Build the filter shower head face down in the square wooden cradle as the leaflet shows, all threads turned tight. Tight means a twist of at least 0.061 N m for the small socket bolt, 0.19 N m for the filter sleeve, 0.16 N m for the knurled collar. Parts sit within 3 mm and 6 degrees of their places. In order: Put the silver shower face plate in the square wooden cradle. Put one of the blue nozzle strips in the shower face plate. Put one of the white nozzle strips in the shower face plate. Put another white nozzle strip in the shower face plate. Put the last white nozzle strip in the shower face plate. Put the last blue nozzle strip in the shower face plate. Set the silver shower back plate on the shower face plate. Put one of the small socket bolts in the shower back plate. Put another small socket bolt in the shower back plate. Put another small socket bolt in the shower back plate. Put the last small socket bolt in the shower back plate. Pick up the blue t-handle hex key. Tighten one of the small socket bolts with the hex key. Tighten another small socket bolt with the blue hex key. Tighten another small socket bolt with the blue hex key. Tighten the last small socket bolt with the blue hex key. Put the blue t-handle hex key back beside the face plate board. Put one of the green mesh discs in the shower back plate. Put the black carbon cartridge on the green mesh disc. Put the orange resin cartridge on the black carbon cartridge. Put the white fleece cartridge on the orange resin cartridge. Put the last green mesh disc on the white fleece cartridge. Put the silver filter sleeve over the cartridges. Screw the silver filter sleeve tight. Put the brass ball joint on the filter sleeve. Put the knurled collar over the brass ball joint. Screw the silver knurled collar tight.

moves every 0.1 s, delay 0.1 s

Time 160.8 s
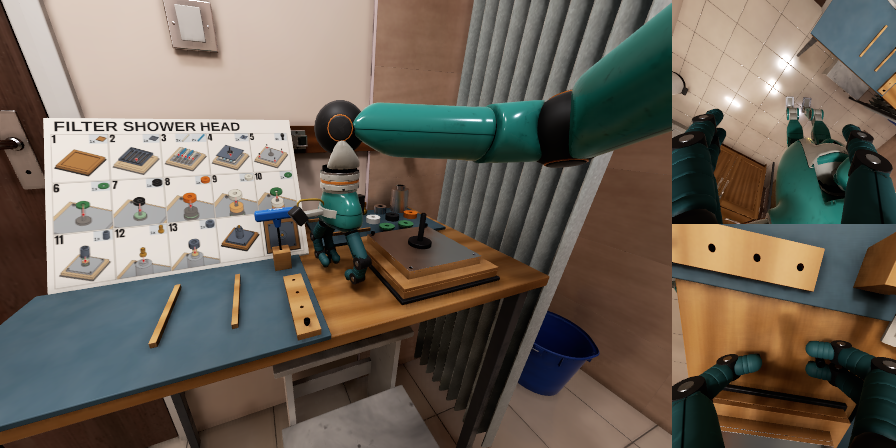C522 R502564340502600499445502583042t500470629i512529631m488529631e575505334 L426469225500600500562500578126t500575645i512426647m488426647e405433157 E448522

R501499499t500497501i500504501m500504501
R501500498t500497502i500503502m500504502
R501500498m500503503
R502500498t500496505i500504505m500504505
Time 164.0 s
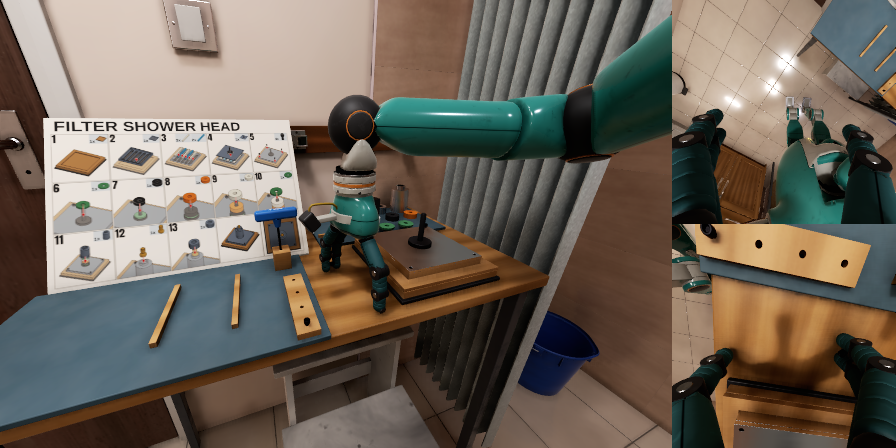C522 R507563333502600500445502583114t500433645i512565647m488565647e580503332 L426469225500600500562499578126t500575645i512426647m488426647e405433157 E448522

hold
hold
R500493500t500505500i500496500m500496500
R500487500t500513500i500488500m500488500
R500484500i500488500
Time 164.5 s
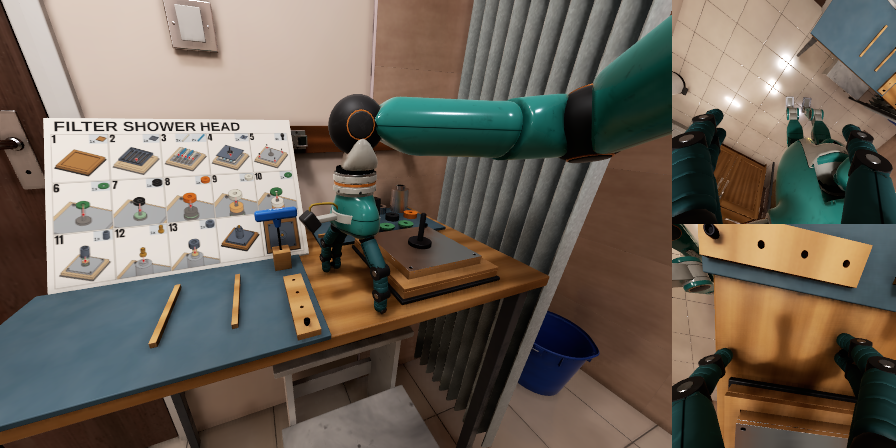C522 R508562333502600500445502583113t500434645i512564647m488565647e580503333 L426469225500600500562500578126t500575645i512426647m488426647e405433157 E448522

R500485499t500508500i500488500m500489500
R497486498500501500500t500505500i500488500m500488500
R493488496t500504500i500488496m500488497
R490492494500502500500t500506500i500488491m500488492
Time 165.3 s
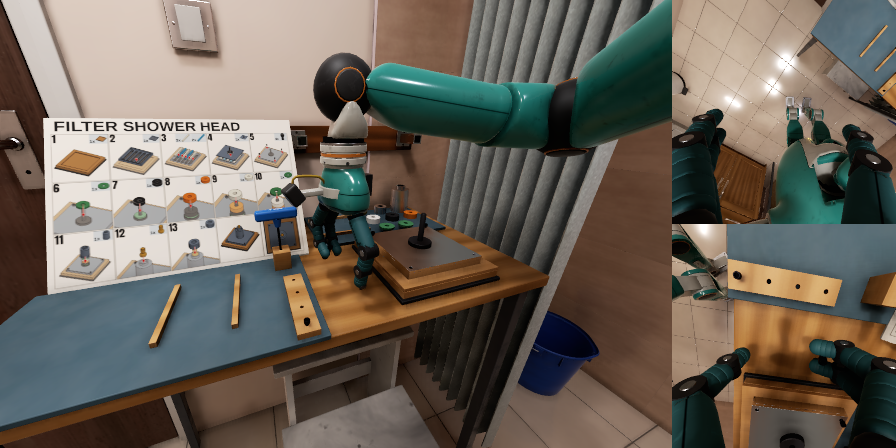C522 R502553329502600500448501585059t500455644i512532632m488532633e575502335 L426469225500600500562500578126t500575645i512426647m488426647e405433157 E448522

R487500491500502501500t500512488i500488499m500488499
R487500491500503501500t500510492i500495500m500493500e487503502
R487500491t500508496i500495500m500495500e486497504
R487500492500502500500t500506499i500497500m500496500e485499503
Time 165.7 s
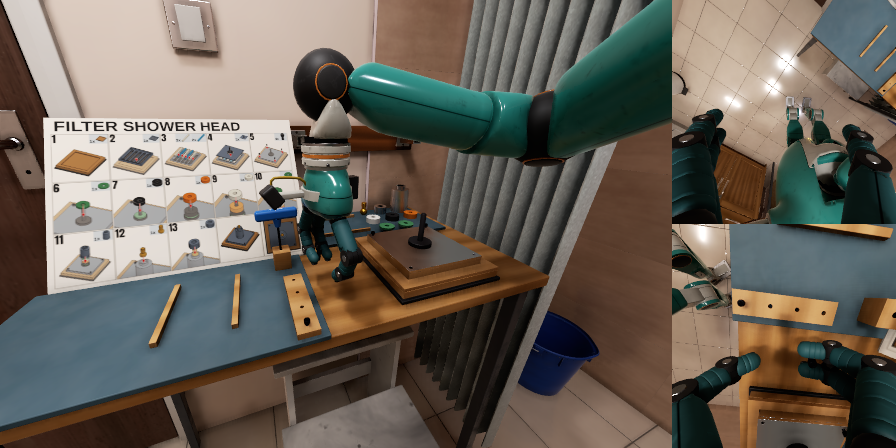C522 R497553326501600500451501587034t500469631i512520630m488521631e569505336 L426469225500600500562500578126t500575645i512426647m488426647e405433157 E448522

R487500492499503500500t500505500i500497500m500497500
R487500491t500508500
R487500491500502500500t500506500e485500503
R487500492500502500500t500505500e486494505
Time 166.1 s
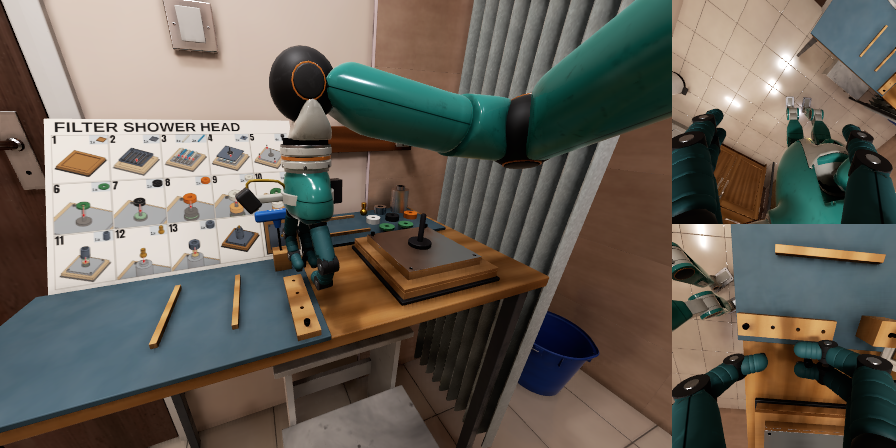C522 R491554322501600499454501589023t500477630i512518631m488517631e562506336 L426469225500600500562500578126t500575645i512426647m488426647e406434157 E448522

R487499492500503500500t500500499i500498499m500499499e486497503
R487499491t500502498i500497499m500497499
R487500491500502501500t500500499i500499500m500499500
R487500492500503500500t500503500i500499500m500498500
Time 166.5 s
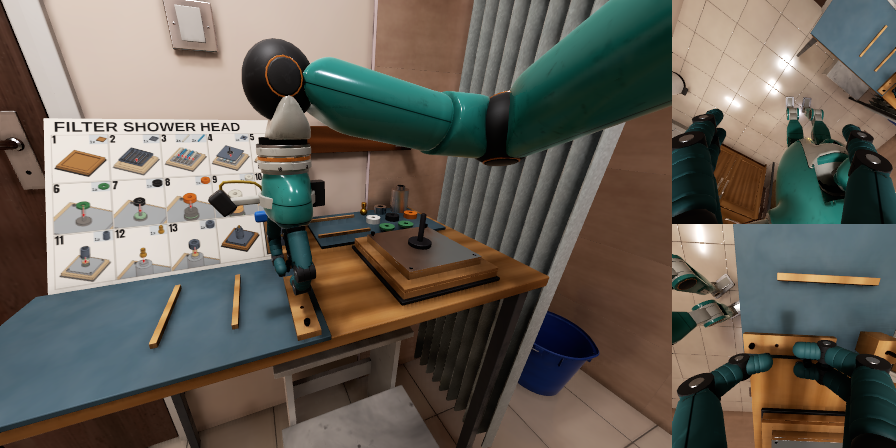C522 R485553318501600500457501590018t500480629i512516630m488516630e555506337 L426469225500600500562500578126t500575645i512426647m488426647e406434157 E448522

R487500492500503500500t500501501i500502501m500502501e485499501
R487500491e485493503
R487500491500502501500e486496502
R487499492500503500500
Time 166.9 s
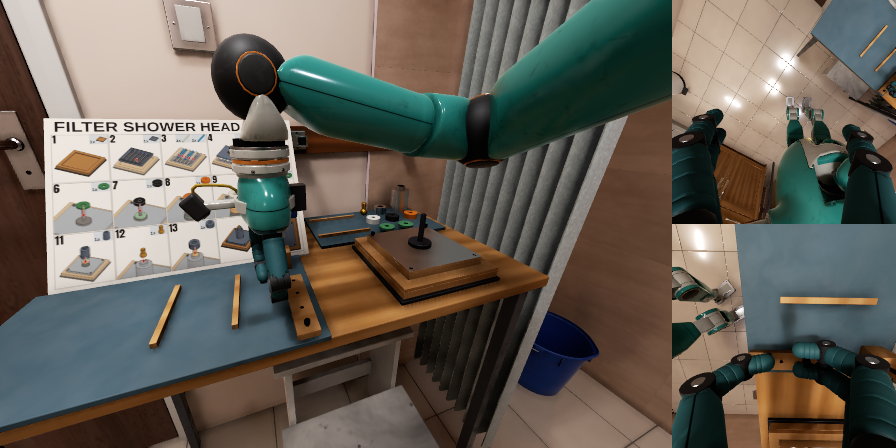C522 R480554315501600500461501592017t500482629i512517631m488516631e549505337 L426469225500600500562500578126t500575645i512426647m488426647e406434157 E448522

R487500492500503500500
R487500492500502501500
R488501492500502500500
R488502492500502500500
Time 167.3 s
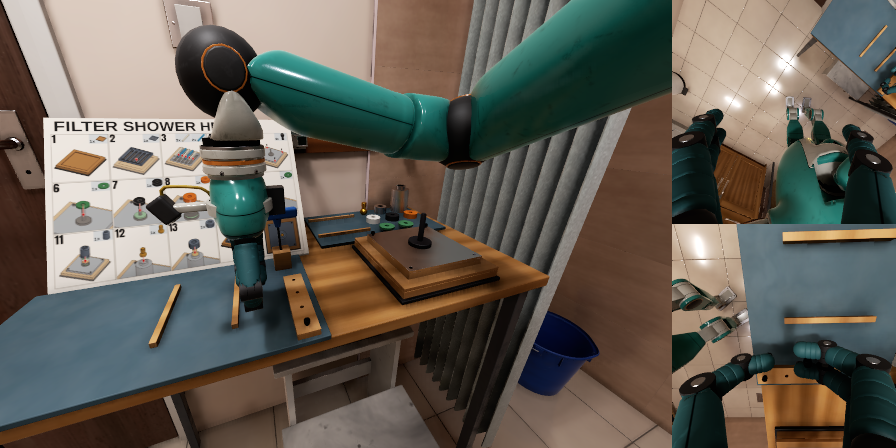C522 R474553311500600500464500593018t500482629i512517631m488517631e542507337 L426469225500600500562500578126t500575645i512426647m488426647e405433157 E448522

R490505493500502500500
R494507496
R496507498
R498507499
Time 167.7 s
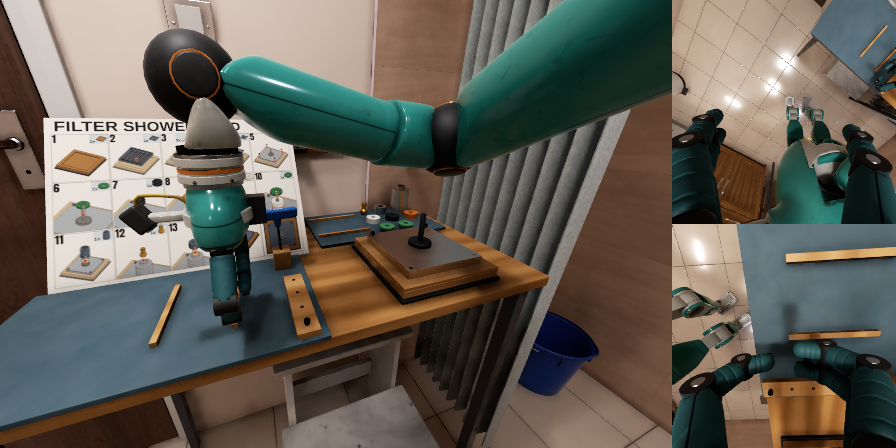C522 R470555308501600500467500594018t500482629i512517631m488517631e538509335 L426469225500600500562500578126t500575645i512426647m488426647e405433157 E448522

R499507499
R499507499
R500508500
R500508500
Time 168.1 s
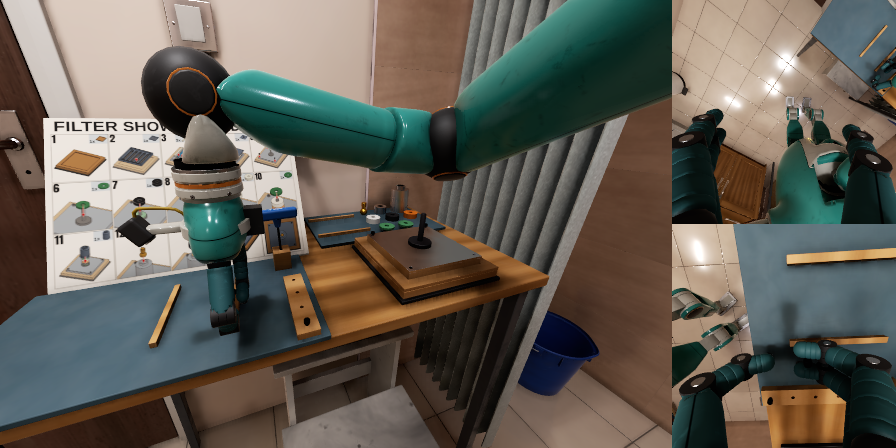C522 R469558308500600500467500594018t500482629i512517631m488517631e537510334 L426469225500600500562500578126t500575645i512426647m488426647e405433157 E448522

R500507500
R500504500
R500502500
hold
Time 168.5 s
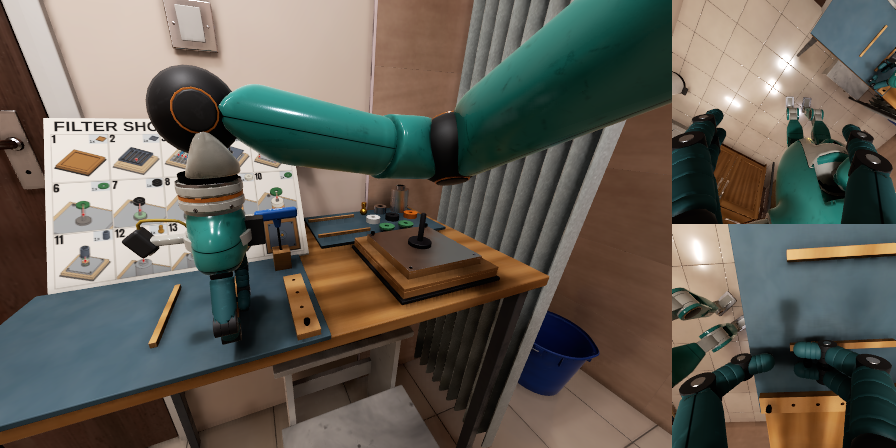C522 R469561308501600500467500594018t500482629i512517631m488517631e538511334 L426469225500600500562500578126t500575645i512426647m488426647e405433157 E448522

hold
R499501500501501501500
R498502501502501500500
R498503502503500500500
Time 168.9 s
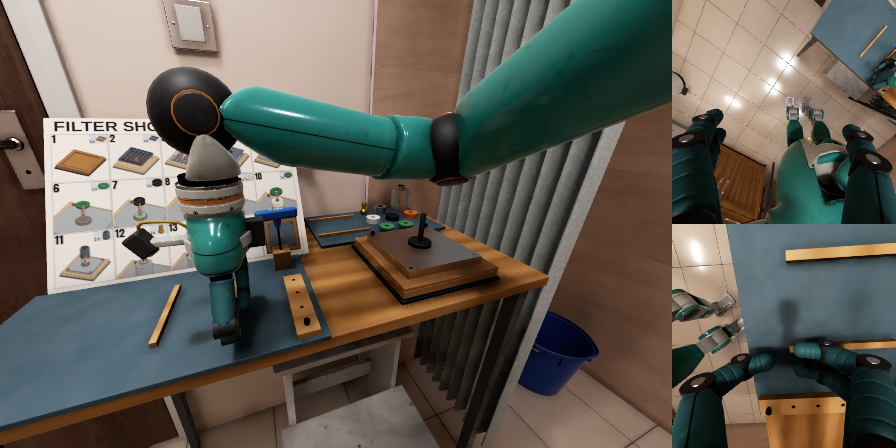C522 R469562308500600501467499595018t500482629i512517631m488517631e538511334 L426469225500600500562500578126t500575645i512426647m488426647e405433157 E448522

R498503502503500500500
R498504500
R499504500
R500503500
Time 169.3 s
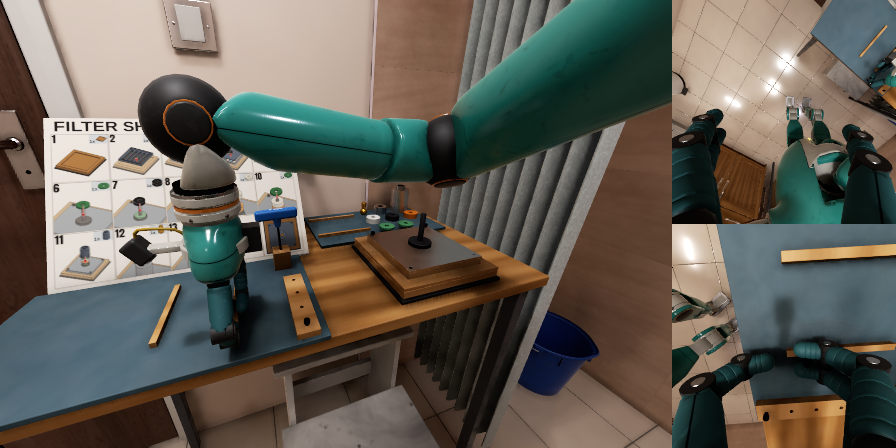C522 R468563309500600504467496594018t500482629i512517631m488517631e536512333 L426469225500600500562500578126t500575645i512426647m488426647e405433157 E448522

R501503500
hold
R500502500
hold
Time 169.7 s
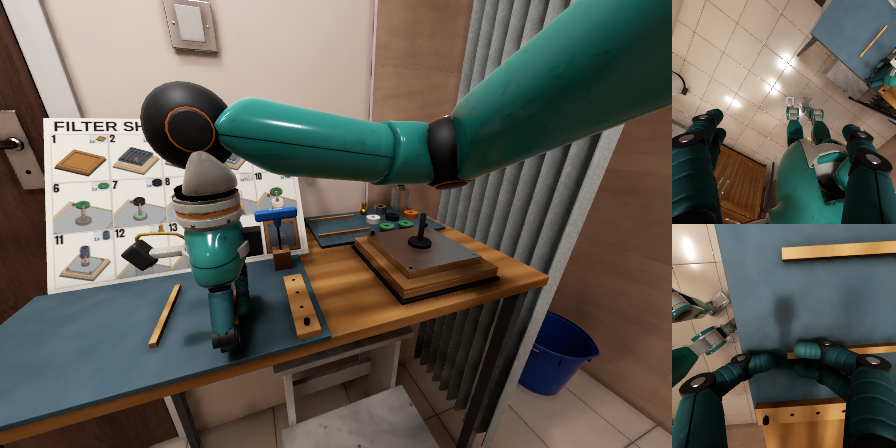C522 R468564309500600504467496594018t500482629i512517631m488517631e537513333 L426469225500600500562500578126t500575645i512426647m488426647e405433157 E448522

R500502500
R500502500
R500502500
hold
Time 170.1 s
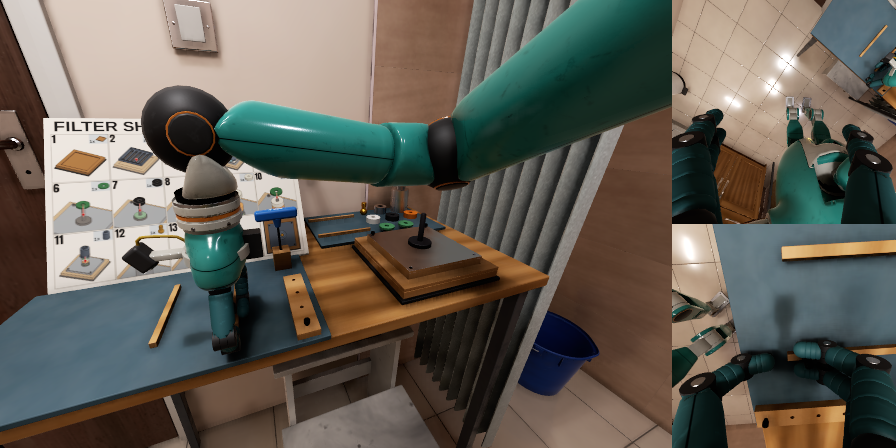C522 R468565309500600504467496594018t500482629i512517631m488517631e537513333 L426469225500600500562500578126t500575645i512426647m488426647e405433157 E448522

hold
hold
Rt500494500i500506500m500506500
Rt500487501i500513500m500513500
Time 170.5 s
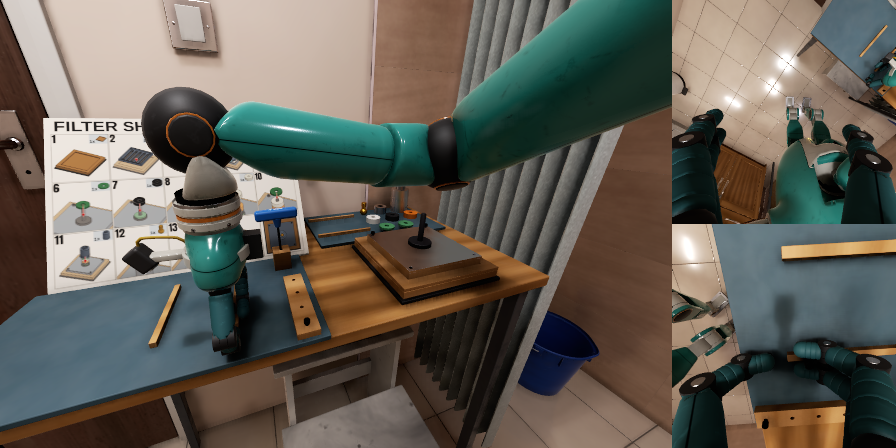C522 R468565309500600504467496594018t500482629i512517631m488517631e537513333 L426469225500600500562500578126t500575645i512426647m488426647e405433157 E448522

hold
hold
Rt500497500
hold
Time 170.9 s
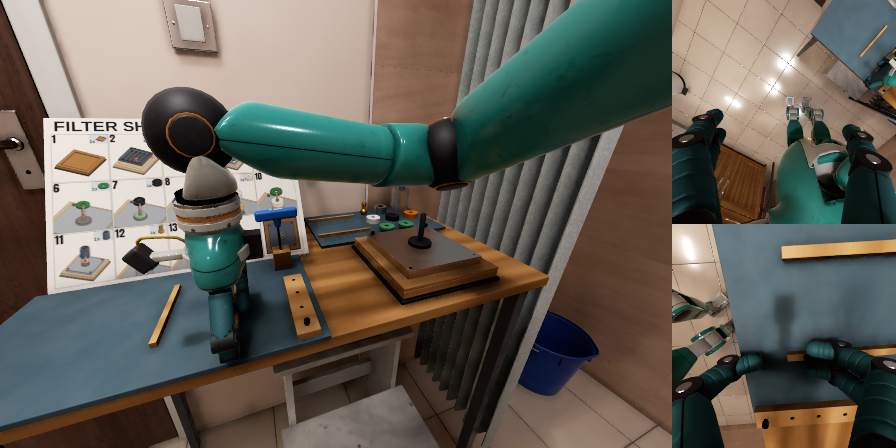C522 R468565309500600504467496594042t500470630i512529631m488529631e537513333 L426469225500600500562500578126t500575645i512426647m488426647e405433157 E448522

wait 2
R500500502
R499499504
R498498505
R498498504
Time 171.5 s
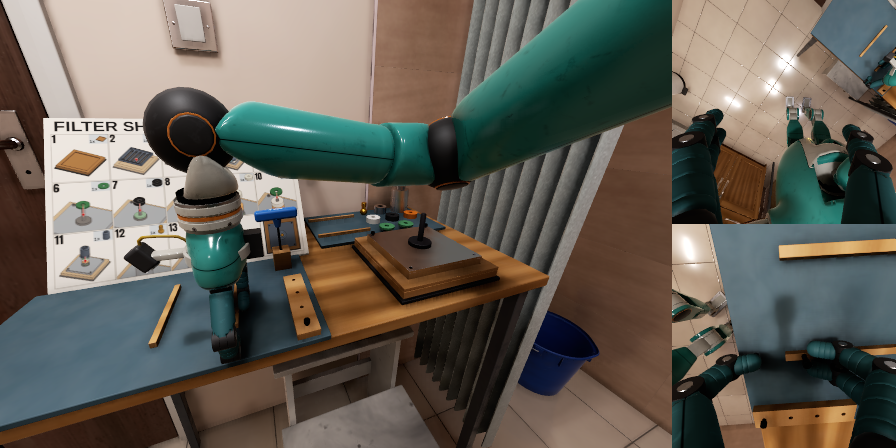C522 R468565309500600504467496594044t500469630i512530631m488530631e537513333 L426469225500600500562499578126t500575645i512426647m488426647e405433157 E448522

R499498503
R499496503
R499495503
R500495502
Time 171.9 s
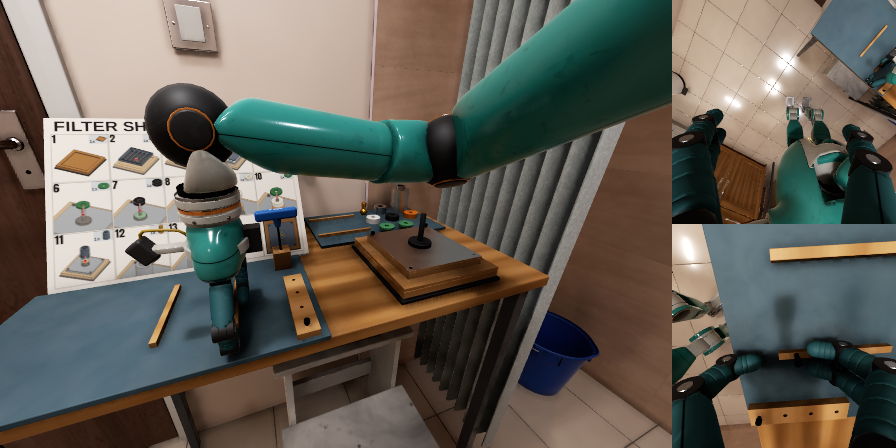C522 R467564311500600504467496594044t500469630i512530631m488530631e537512333 L426469225500600500562500578126t500575645i512426647m488426647e405433157 E448522

R500495501
R500495502
R500496503499500499500
R500497504
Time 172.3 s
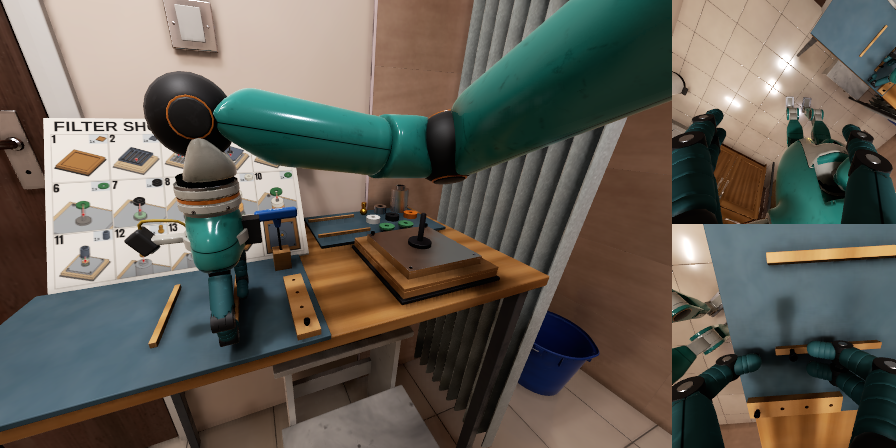C522 R467562312500600504467496594044t500469630i512530631m488530631e537511334 L426469225500600500562499578126t500575645i512426647m488426647e405433157 E448522

R500499505498500499500
R500500506498500499500t500507500i500496500m500495500
R500501504i500488500m500488500
R500502501
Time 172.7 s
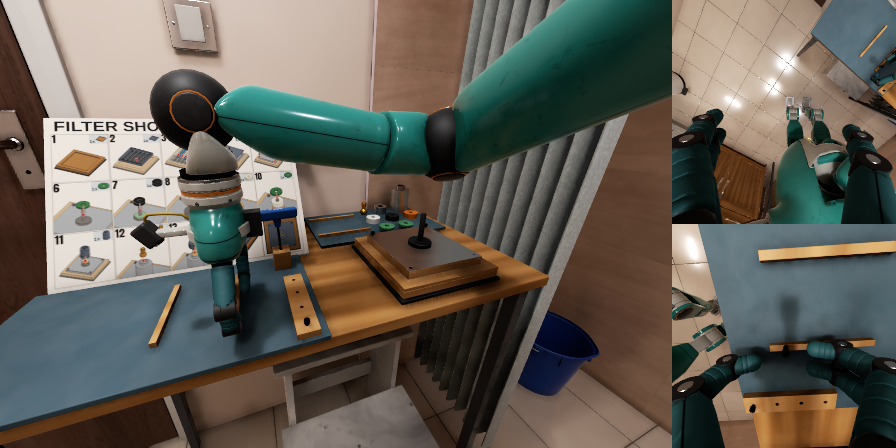C522 R467561314502600501467499595042t500470630i512529631m488529631e537510334 L426469225500600500562499578126t500575645i512426647m488426647e405433157 E448522

Rt500503500i500495500m500495500
Ri500497500m500497500
R500501500
Rt500503500
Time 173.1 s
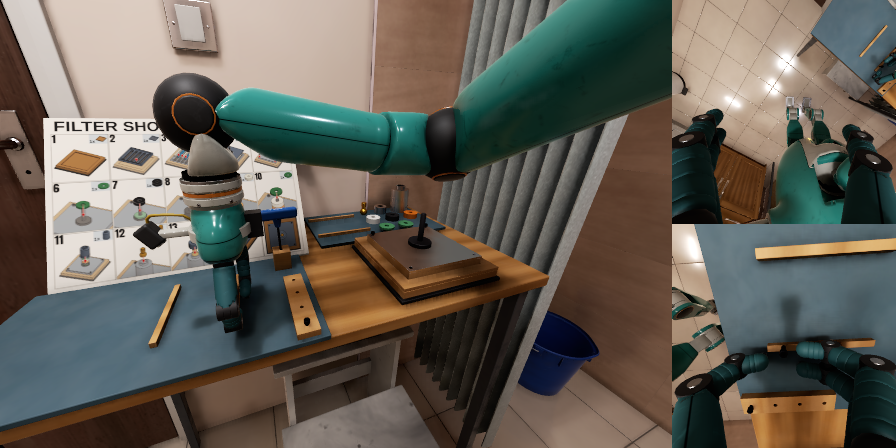C522 R467561314502600501467499594026t500476630i512520631m488520631e537510334 L426469225500600500562499578126t500575645i512426647m488426647e405433157 E448522

Rt500500499m500499499
Rt500502498i500497499m500497499
Rt500503500i500499500m500499500
Rt500502499i500498499m500499499
Rt500504500i500496500m500496500
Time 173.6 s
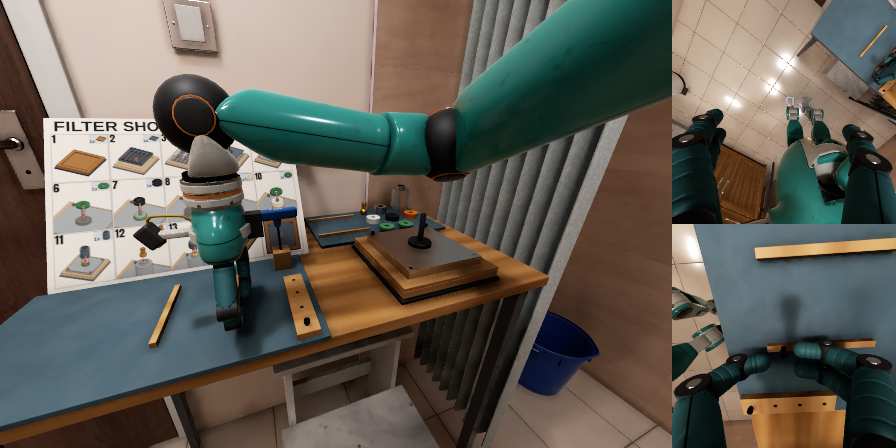C522 R467562314502600501467499594021t500479629i512517631m488517630e537510334 L426469225500600500562500578126t500575645i512426647m488426647e405433157 E448522

Rt500505500i500495500m500495500
hold
Rt500504500i500495500m500495500
Rt500503500i500495500m500495500
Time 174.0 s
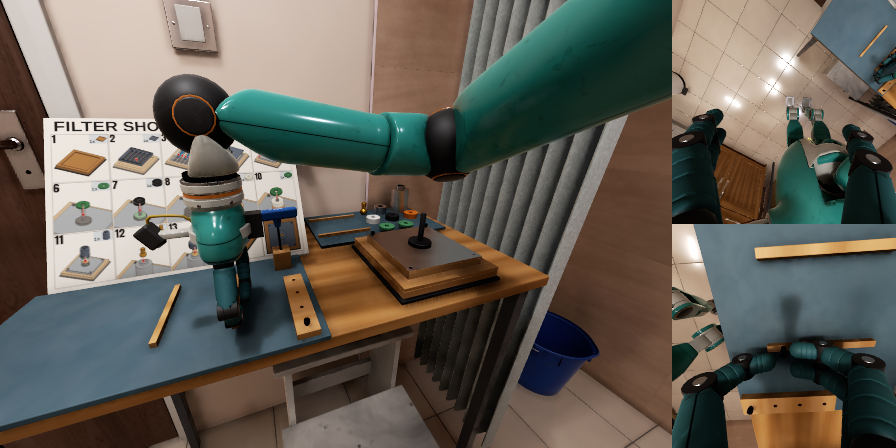C522 R467562314502600501467499594012t500484629i512513631m488513630e537510334 L426469225500600500562500578126t500575645i512426647m488426647e405433157 E448522

Rt500503500i500495500m500495500
Rt500504500i500495500m500495500
Rt500504500i500495500m500495500
Rt500502500i500499500
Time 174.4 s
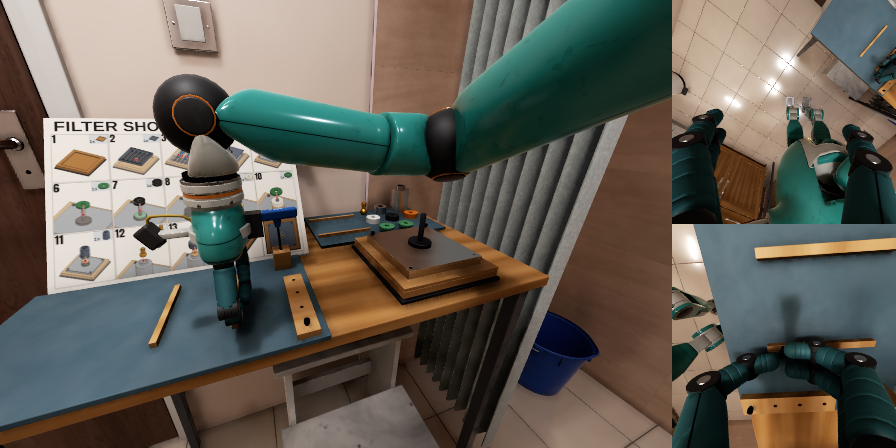C522 R467562314502600501467499594003t500488629i512508631m488507630e537510334 L426469225500600500562500578126t500575645i512426647m488426647e405433157 E448522

Rt500500499i500499499m500500499
Rt500502498i500498498m500500499
hold
Rt500503499i500496499m500498500
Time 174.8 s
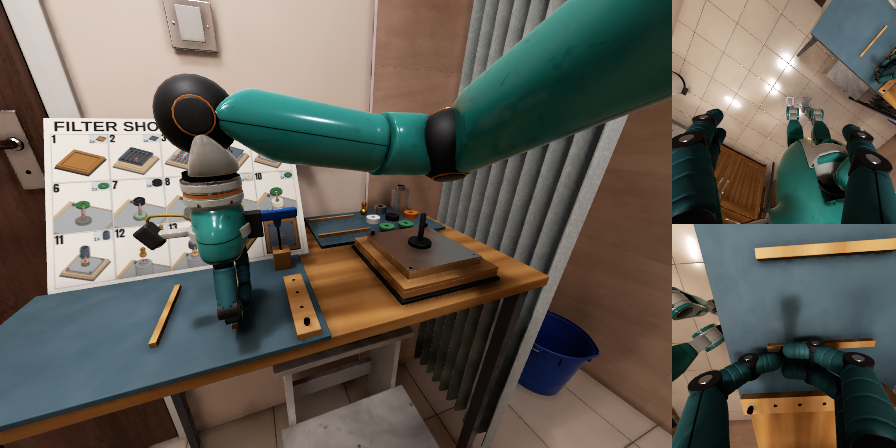C522 R467562314502600501467499594000t500489629i512507631m488505630e537510334 L426469225500600500562499578126t500575645i512426647m488426647e405433157 E448522

hold
Ri500496498
Ri500496498
R500498500i500496498
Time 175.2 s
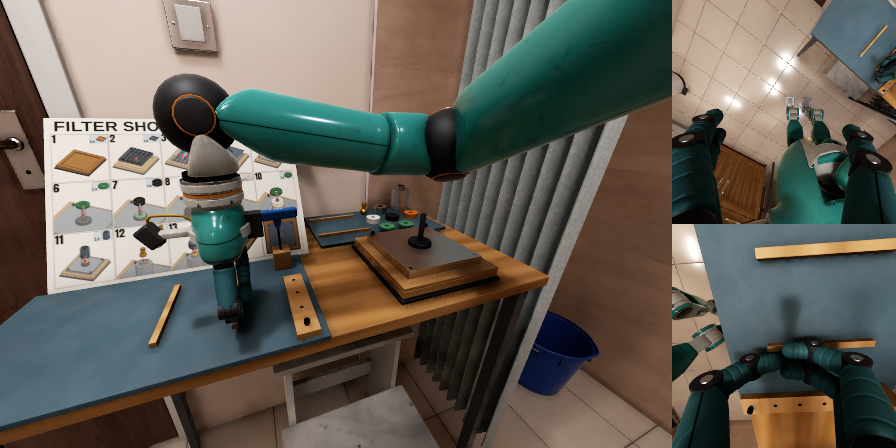C522 R467562314502600501467499594000t500490629i512506631m488503630e537510334 L426469225500600500562499578126t500575645i512426647m488426647e405433157 E448522

R500495500t500502499
R500494500
R500494500
R500495500
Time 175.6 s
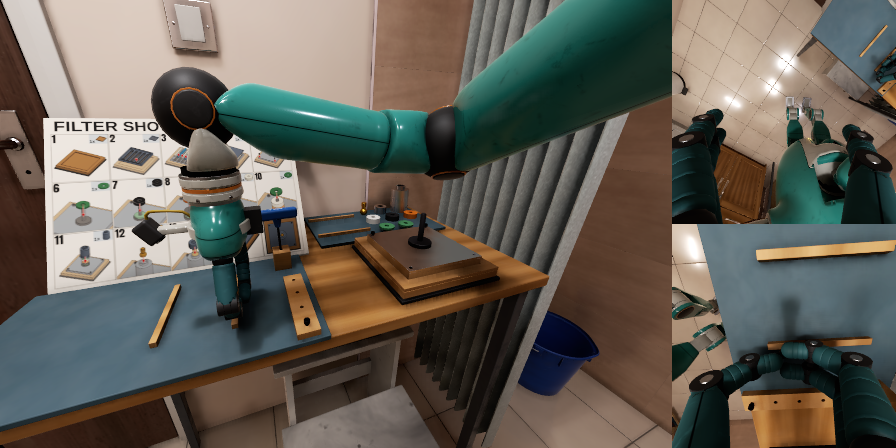C522 R467560314502600501467499595000t500490629i512506631m488503630e537509335 L426469225500600500562500578126t500575645i512426647m488426647e405433157 E448522

R500495500
hold
R500498500
hold
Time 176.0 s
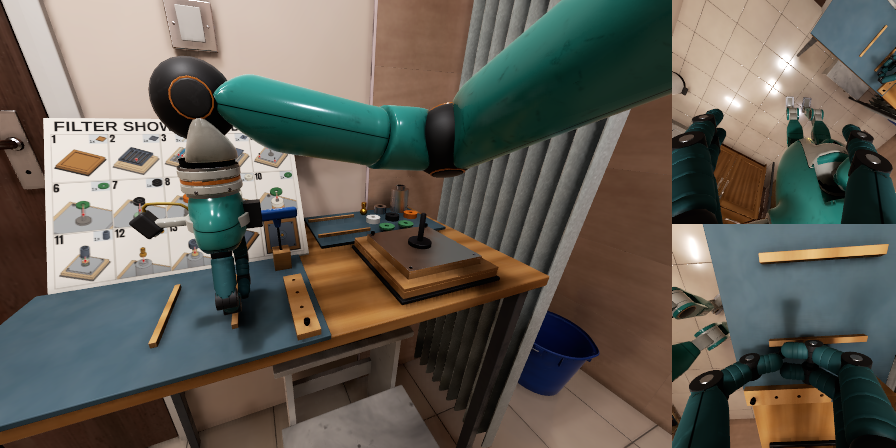C522 R467558314502600501467499595000t500490629i512506631m488503630e537509335 L426469225500600500562499578126t500575645i512426647m488426647e405433157 E448522

hold
R501496501
R503491501
R510491503500499500500
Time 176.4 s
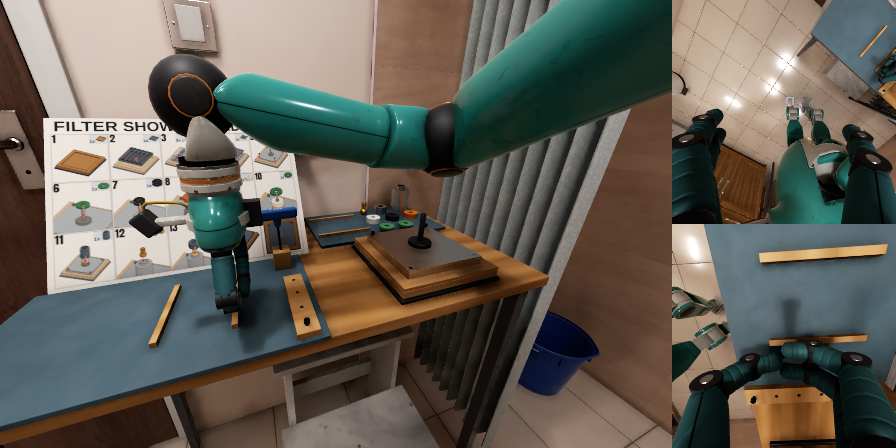C522 R468557314502600501467499595000t500490629i512506631m488503630e537508335 L426469225500600500562499578126t500575645i512426647m488426647e405433157 E448522

R520494506500497500500
R533496510499496500500
R544495513499496500500
R551495514499495500500
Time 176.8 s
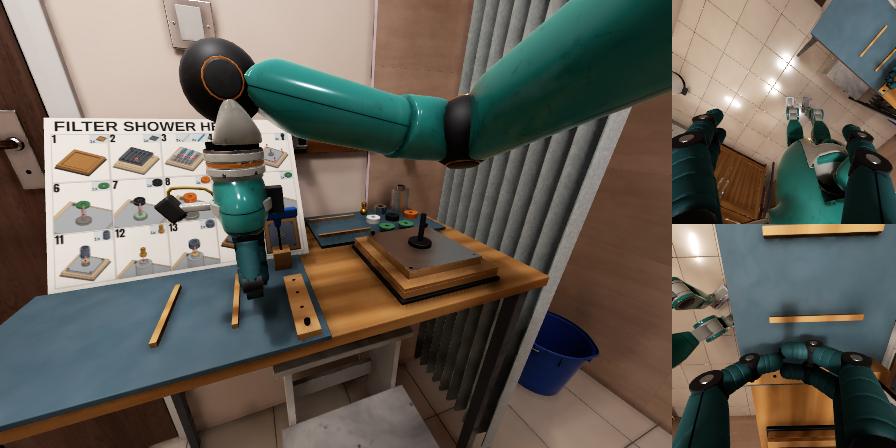C522 R476554317502600501464500593000t500490629i512506631m488503630e545505337 L426469225500600500562499578126t500575645i512426647m488426647e406433157 E448522

R554495515500494501500e561470502
R555495516500494501500
R555494516499495500500
R554496516499495500500
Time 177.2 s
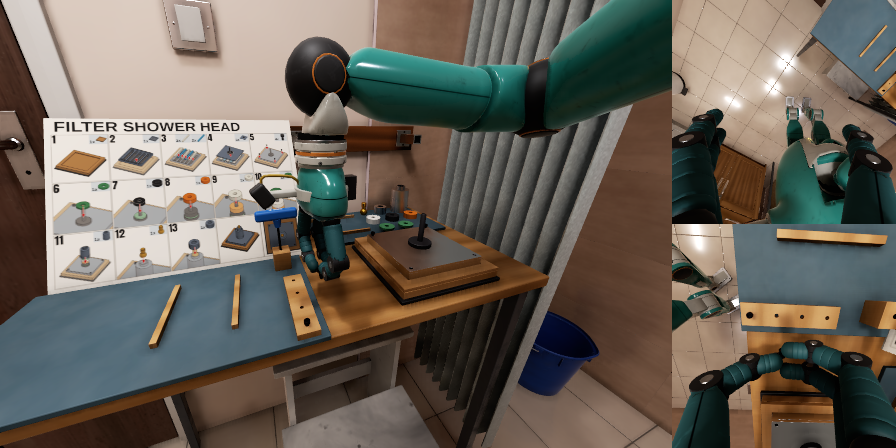C522 R499552323500600501457499590000t500490629i512506631m488503630e571494338 L426469225500600501562499578126t500575645i512426647m488426647e406434157 E448522

R554496516500496500500
R550497514499496500500i500495497
R544499512499496500500
R532502510500496500500
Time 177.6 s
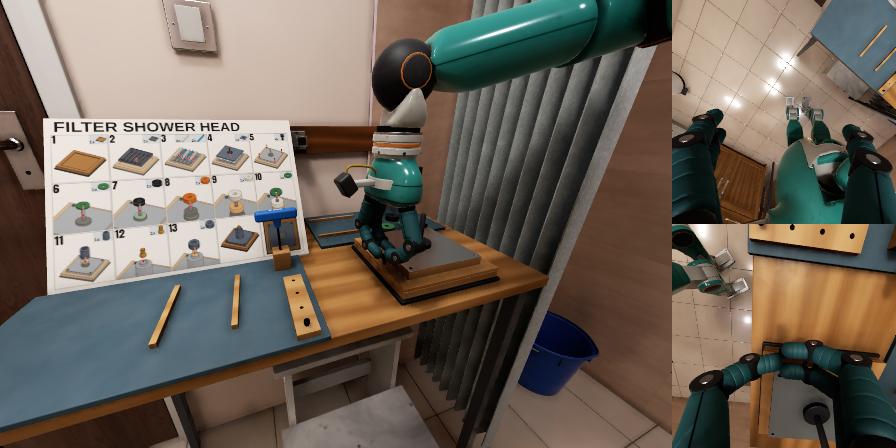C522 R521550330500600500450500587000t500490629i512506631m488503630e591466331 L426469225500600500562499578126t500575645i512426647m488426647e405434157 E448522

R521505507500497501500e492458488
R511507505500498501500
R504506502
R501505500
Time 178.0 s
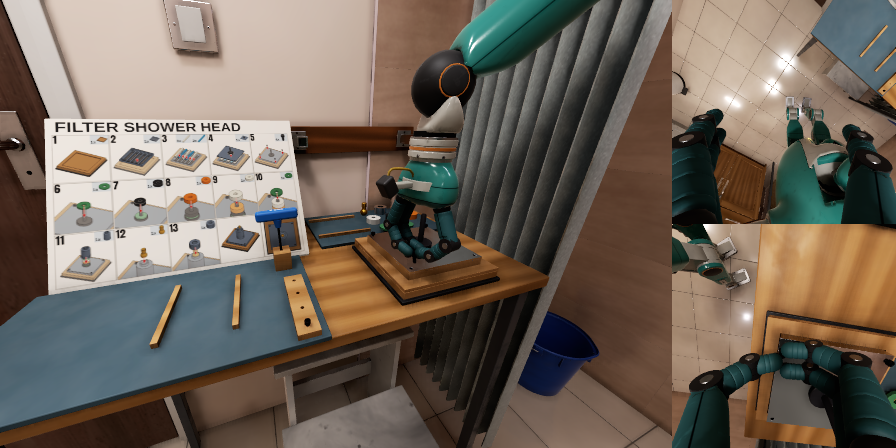C522 R532552333499600500446500584000t500490629i512505631m488503630e590446326 L426469225500600500562499578126t500575645i512426647m488426647e406434157 E448522

hold
R500500500
hold
R500500500500500501500
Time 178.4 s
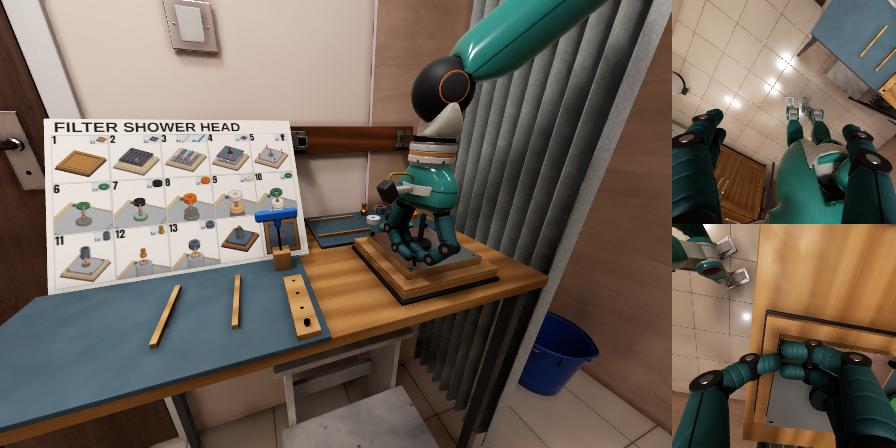C522 R532553333499600500446500584000t500490629i512505631m488503630e590448327 L426469225500600500562500578126t500575645i512426647m488426647e406434157 E448522

R500501502502500506500
R501502503504500512500
R500502503503500512500
R500503502502500507500
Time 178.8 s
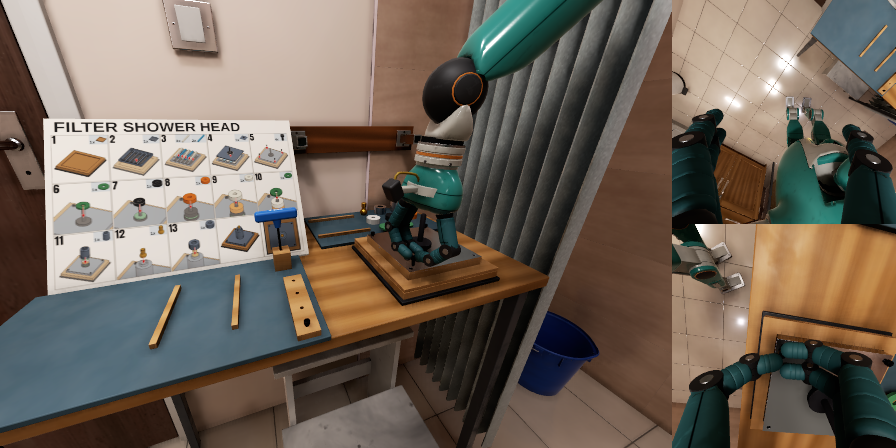C522 R532553334491600503446493584000t500490629i512505631m488503630e588441324 L426469225500600500562500578126t500575645i512426647m488426647e406434157 E448522

R500503501501500503500
hold
hold
hold
